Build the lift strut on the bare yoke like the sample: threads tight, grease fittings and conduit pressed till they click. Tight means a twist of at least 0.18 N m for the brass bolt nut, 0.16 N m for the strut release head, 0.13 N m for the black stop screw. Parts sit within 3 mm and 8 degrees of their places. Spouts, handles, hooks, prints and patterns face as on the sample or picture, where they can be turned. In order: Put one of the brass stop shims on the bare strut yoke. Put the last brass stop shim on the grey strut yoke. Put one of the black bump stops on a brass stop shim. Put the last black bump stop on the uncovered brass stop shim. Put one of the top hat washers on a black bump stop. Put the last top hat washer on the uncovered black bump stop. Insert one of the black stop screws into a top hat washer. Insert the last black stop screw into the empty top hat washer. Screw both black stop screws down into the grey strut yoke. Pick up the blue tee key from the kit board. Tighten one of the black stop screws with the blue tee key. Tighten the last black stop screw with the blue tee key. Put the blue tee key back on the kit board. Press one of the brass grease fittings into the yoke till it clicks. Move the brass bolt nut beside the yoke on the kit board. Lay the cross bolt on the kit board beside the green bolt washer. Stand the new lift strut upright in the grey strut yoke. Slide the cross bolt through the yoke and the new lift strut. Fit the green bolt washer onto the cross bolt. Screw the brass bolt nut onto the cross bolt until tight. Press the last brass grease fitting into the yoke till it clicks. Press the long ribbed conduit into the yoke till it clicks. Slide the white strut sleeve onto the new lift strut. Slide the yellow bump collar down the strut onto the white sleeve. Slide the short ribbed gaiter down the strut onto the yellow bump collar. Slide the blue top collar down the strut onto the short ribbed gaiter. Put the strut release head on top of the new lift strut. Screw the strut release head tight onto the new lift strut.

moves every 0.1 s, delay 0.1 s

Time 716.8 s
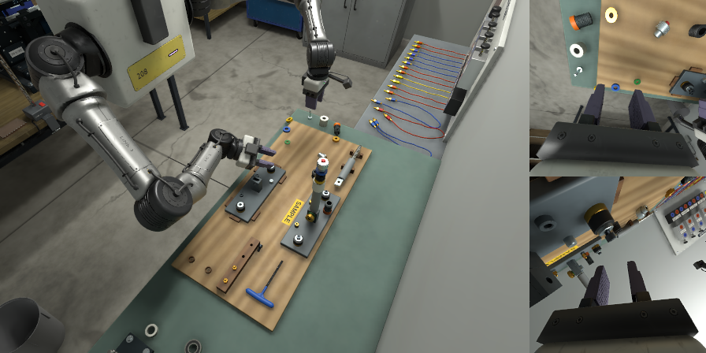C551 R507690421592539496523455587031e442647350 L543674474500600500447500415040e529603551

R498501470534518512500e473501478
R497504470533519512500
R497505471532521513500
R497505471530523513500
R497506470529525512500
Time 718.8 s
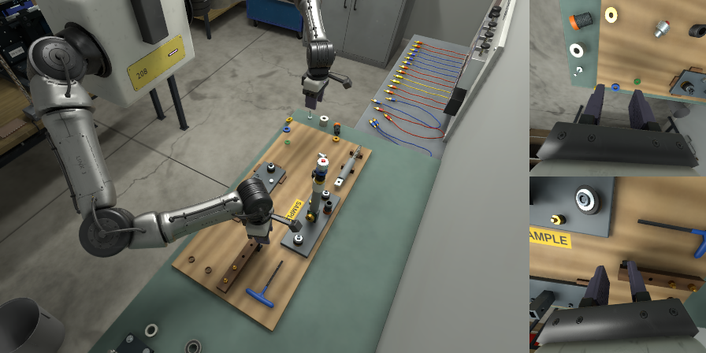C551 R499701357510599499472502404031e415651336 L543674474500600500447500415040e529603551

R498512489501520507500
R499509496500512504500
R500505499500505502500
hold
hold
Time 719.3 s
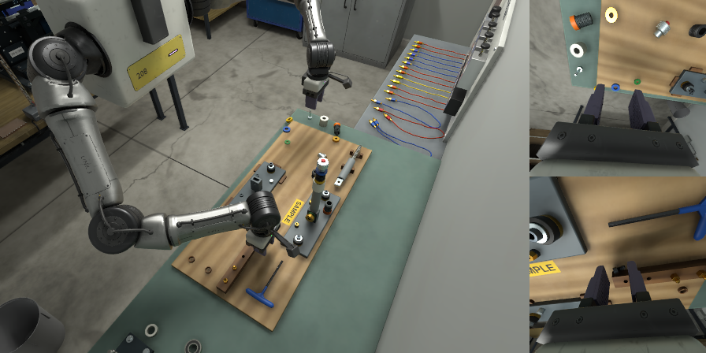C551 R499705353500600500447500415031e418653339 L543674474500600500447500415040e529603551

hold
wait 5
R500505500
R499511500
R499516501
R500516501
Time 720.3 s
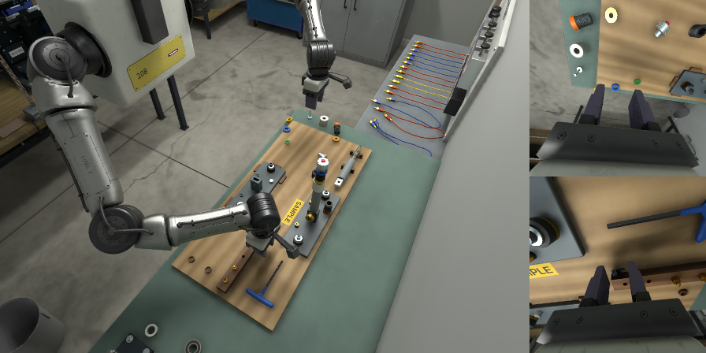C551 R498707353500600500447500415031e418654339 L543674474500600500447500415040e529603551

R501512500
R501507500
hold
hold
R500500500500500500486
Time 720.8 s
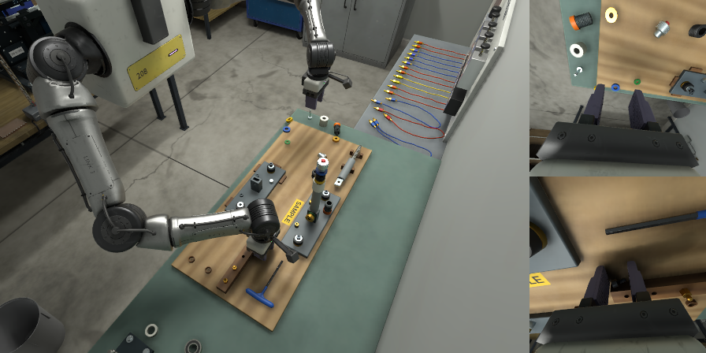C551 R498713353500600500447500415031e418656341 L543674474500600500447500415040e529603551

hold
hold
hold
hold
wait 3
R502500498
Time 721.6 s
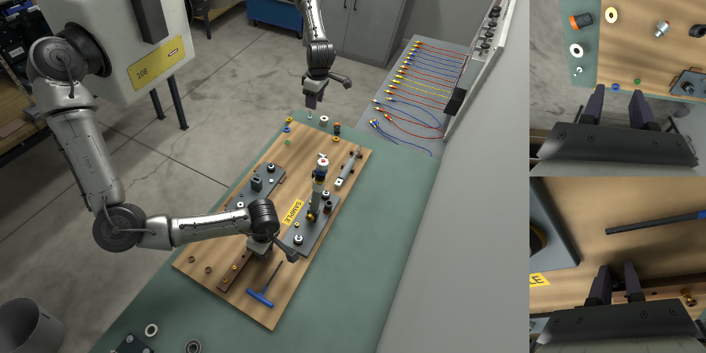C551 R498713353500600500447500415022e418656341 L543674474500600500447500415040e529603551

R505500496
R509500494
R512499493
R511499494
R507500496
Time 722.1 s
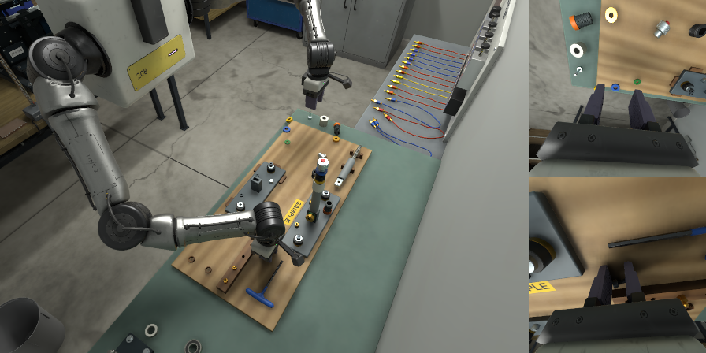C551 R502713350500600500447500415023e421655342 L543674474500600500447500415040e529603551

R503500498
hold
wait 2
R500500500500500500512
hold
hold
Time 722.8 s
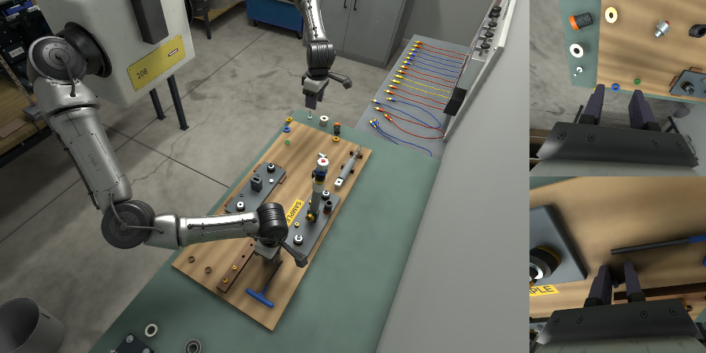C551 R504713350500600500447500415023e423654342 L543674474500600500447500415040e529603551

hold
hold
hold
hold
R500497500
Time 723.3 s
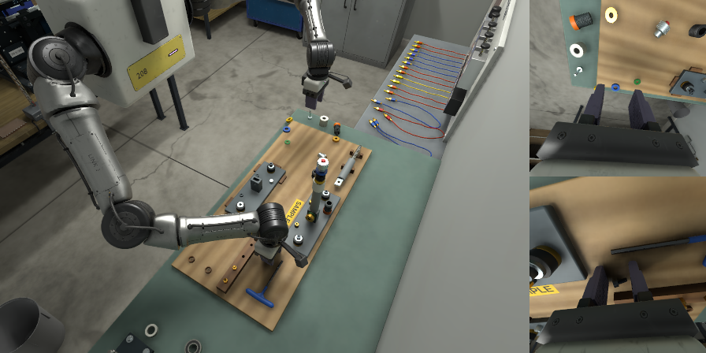C551 R504713349500600500447500415035e423654342 L543674474500600500447500415040e529603551

R500493500
R500487499
R500483499
R500485500
R500491501
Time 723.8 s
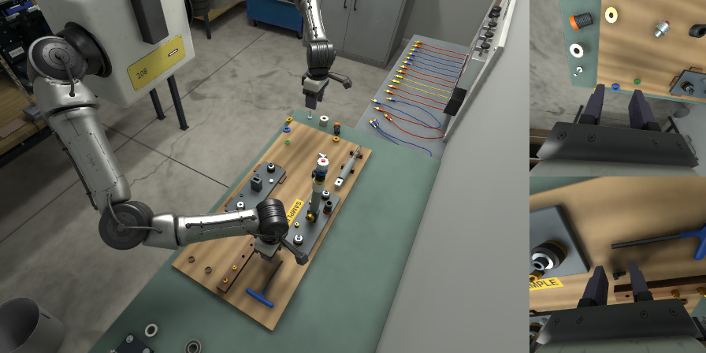C551 R504708349500600500447500415035e423653341 L543674474500600500447500415040e529603551

R499496501
hold
hold
hold
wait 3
R500499500500504500500
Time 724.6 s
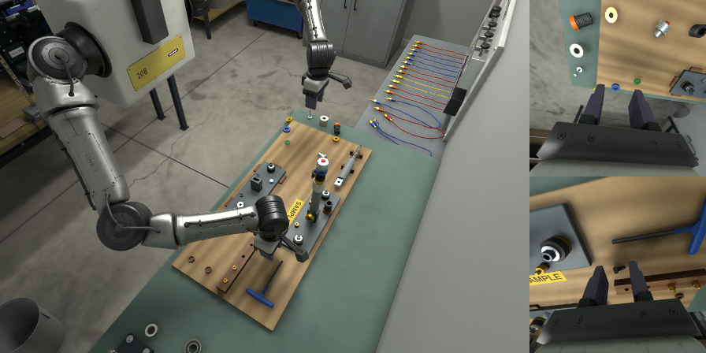C551 R504705349500600500447500415035e423652340 L543674474500600500447500415040e529603551

R500497500500510500500
R500496502500518500500
R500496504500527500500e499504503
R499498506500534500500e499506505
R499498507499538500500
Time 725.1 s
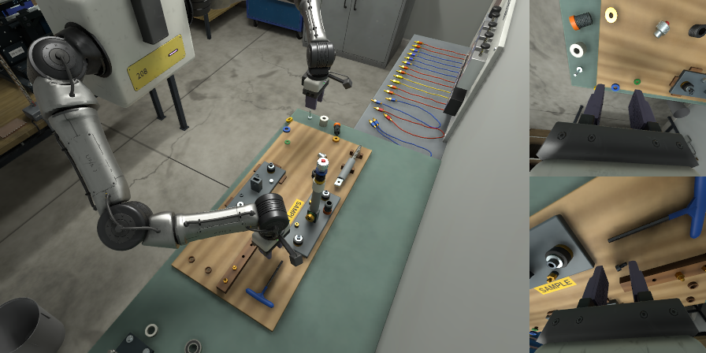C551 R503704350500600500427500432035e422653341 L543674474500600500447500415040e529603551

R499500508500540500500
R499501508500541500489
R499501507500541500500
R499502507500540500500
R499504506500535500500
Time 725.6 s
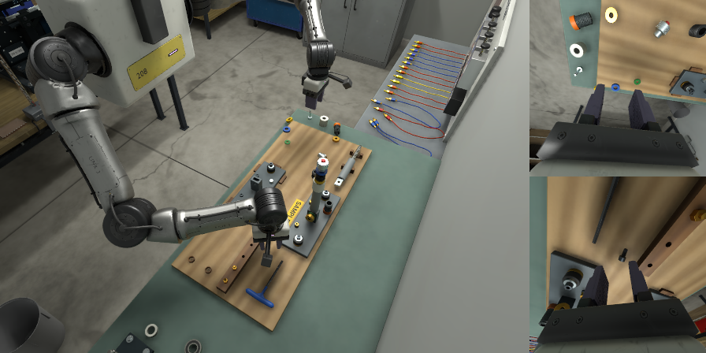C551 R503704354500600500400500500035e421660347 L543674474500600500447500415040e529603551

R499505504500530500500e499508509
R500504502500521500500
R500503500500511500500
R500502500500504500500
hold
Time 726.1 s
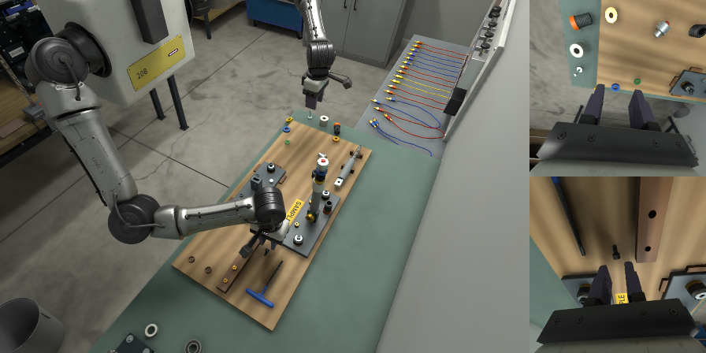C551 R503706356500600500411500545024e421664352 L543674474500600500447500415040e529603551

hold
R500500500500500500500
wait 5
R500504500
R500509500
R500513501
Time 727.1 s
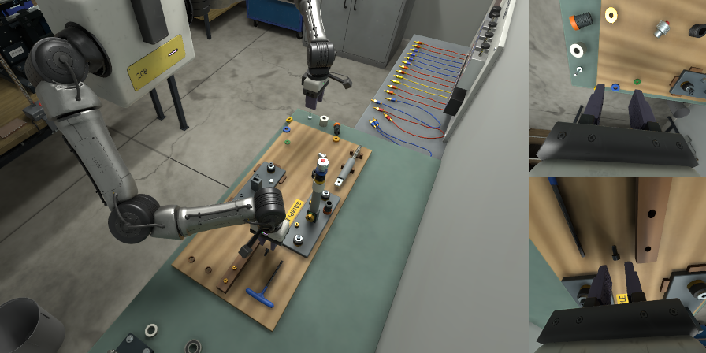C551 R503707356500600500411500546024e421664352 L543674474500600500447500415040e529603551

R500515501
R500512500
R500507500
R500503500
R500502500
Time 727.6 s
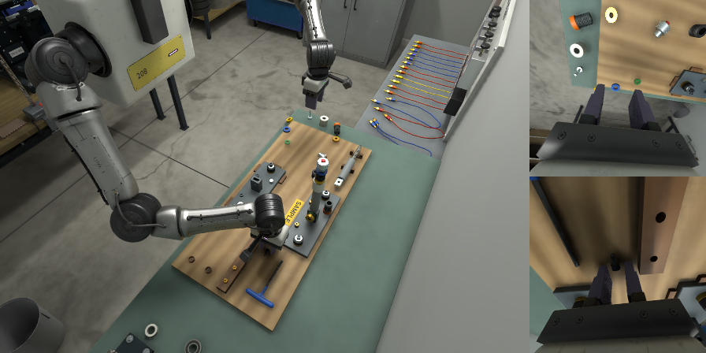C551 R503713356500600500411500546024e421666354 L543674474500600500447500415040e529603551

hold
R500501500500499500477
hold
hold
hold
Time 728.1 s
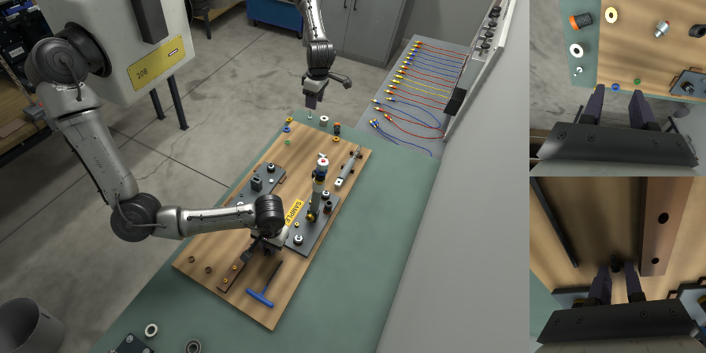C551 R503714356500600500411500546023e421666354 L543674474500600500447500415040e529603551

hold
hold
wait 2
R500497500
R500492501503501498500
R500485503508501495500
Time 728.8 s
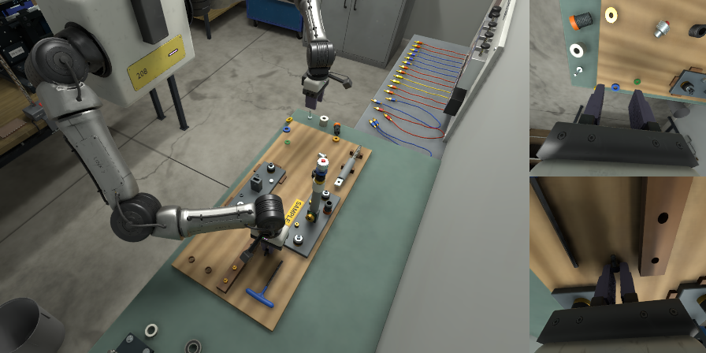C551 R503713356500600500411500546011e421666354 L543674474500600500447500415040e529603551

R498480506512501492500
R494476512517501489500
R490476519522501487500
R486479524524501486500e468512502
R484483526524501486500
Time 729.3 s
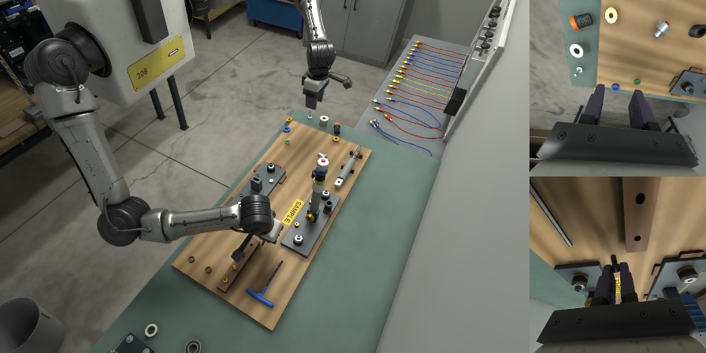C551 R500702362517595526412503548011e411669353 L543674474500600500447500415040e529603551

R483485528524502486500
R483487529525502487500
R482489529525501487500
R481490528525501486500
R481491528525501486500
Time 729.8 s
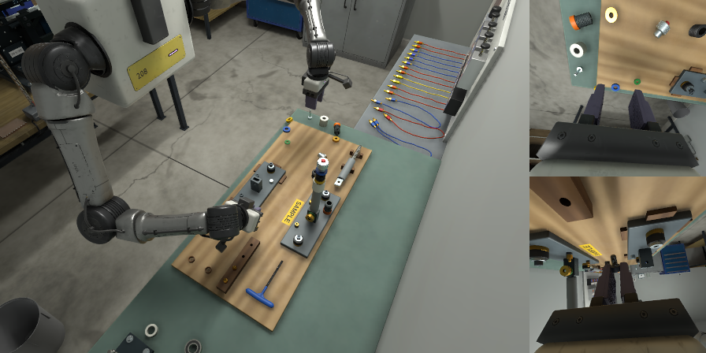C551 R491694376539567563414502551011e393677360 L543674474500600500447500415040e529603551

R481493528524500487500
R484499523521500488500
R488504517517501490500
R494506509511501494500
R498506504506500497500
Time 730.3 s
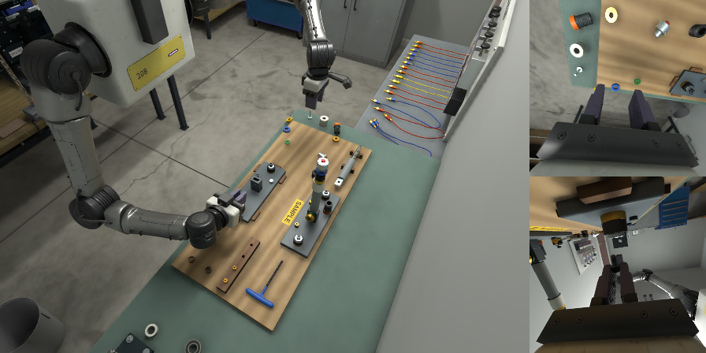C551 R482692389552526582415501553011e380683376 L543674474500600500447500415040e529603551

hold
hold
hold
hold
hold
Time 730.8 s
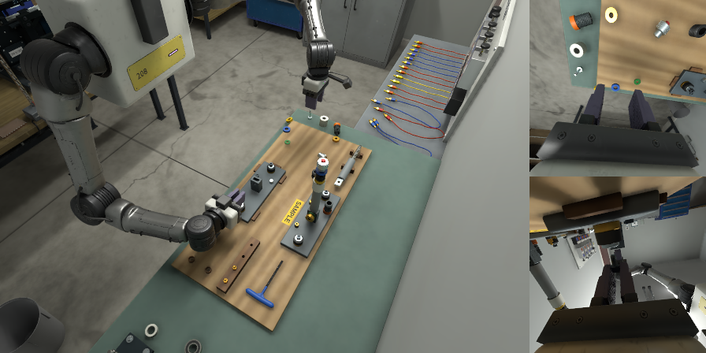C551 R481693390552521583415500553011e380684378 L543674474500600500447500415040e529603551

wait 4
R500502500
R500504500
R500505500
R500506500
R499506500
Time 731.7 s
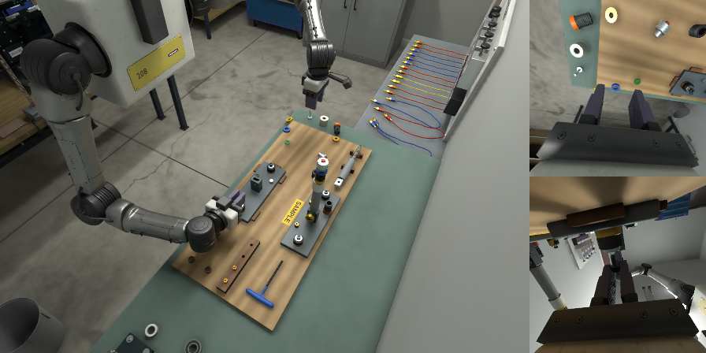C551 R481695390552521583415500553011e380684378 L543674474500600500447500415040e529603551

R499506500
R500506500
R501506500
R500505499
hold
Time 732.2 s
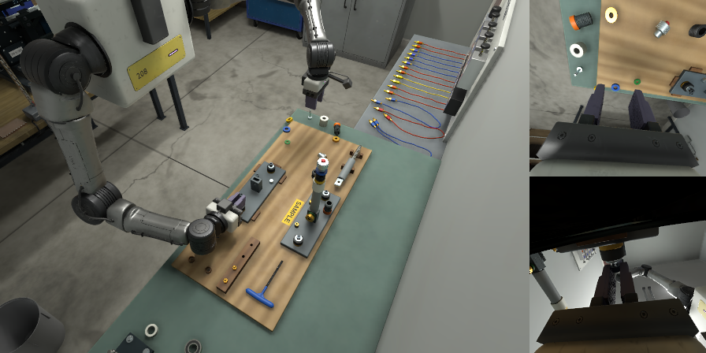C551 R481698390552521583415500553011e380684379 L543674474500600500447500415040e529603551

R500500500
hold
hold
R500499500500500500510
R500499500500500500508
hold
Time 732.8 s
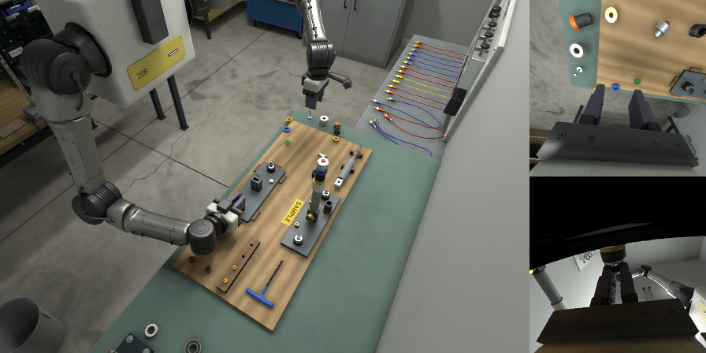C551 R481699390552521583415500553011e380684379 L543674474500600500447500415040e529603551

hold
R500500500 L498498498
R500497500498500499500 L496493495500501500500
R500494500494498496506 L489495486500502500500
R500492499488496491500 L478505474500503500500
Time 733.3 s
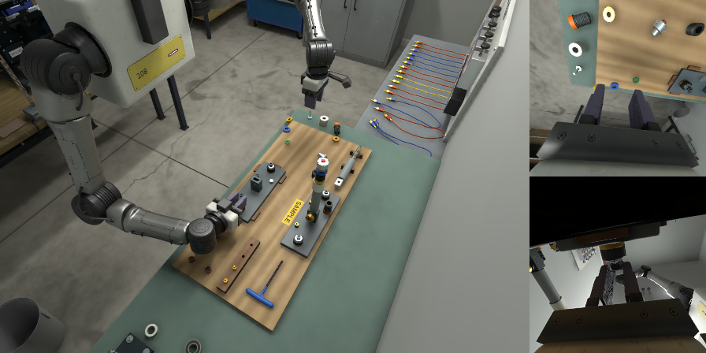C551 R481698390552522582415503553019e380684378 L542672472500600500447500415040e529603550

R499490498481494486500 L470515465500504500485
R499489499475491482500 L468520462500504500500
R499490499472488480500 L468522462500504500500e513515458
R500490499471486479500 L469522462500504500500
R500490499471484479500 L469522462500505500500
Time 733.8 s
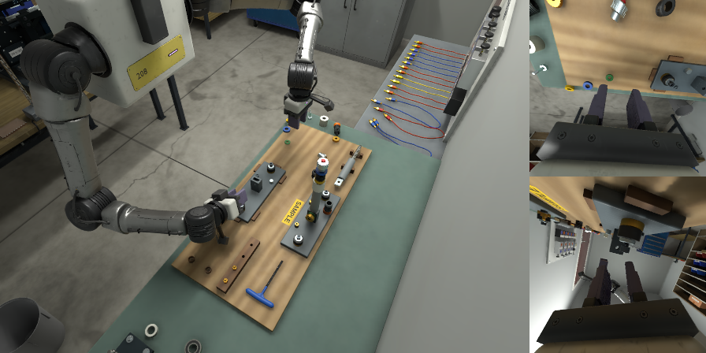C551 R481692390548541578416547528025e379682372 L526681453500600500441501419029e536609533

R499491499472483481500 L468523462500505500500
R499490498473481482500e506492482 L468524463499504500500
R499490498473479482500 L469524463499504500500
R499490499474478483500 L474525468500504500500e495520458
R499490499474477484500 L481527478500504500500e494517469
